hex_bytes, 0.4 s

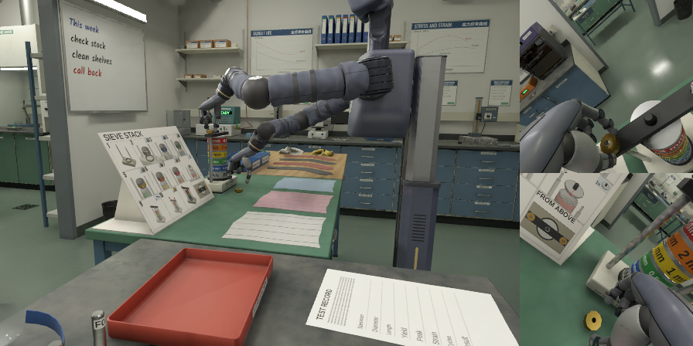R -80 277 1381, 0 100 0, -97 0 26, 31, tips 15 15 124, 15 78 125, 6 44 75, -10 40 66, -21 39 59. L -190 79 1387, 0 100 0, 97 0 -26, 10, tips 9 -29 126, 28 -63 126, 6 -45 70, -10 -42 62, -22 -41 56. Base. Camera 1150, 0 18 98, 100 -1 0

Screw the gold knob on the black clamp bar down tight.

800800800800800800AD2800800800800800800800800800800800800800800800800800800800800800E8C7808CF81B86D74382B800800800800800800800800800800800800
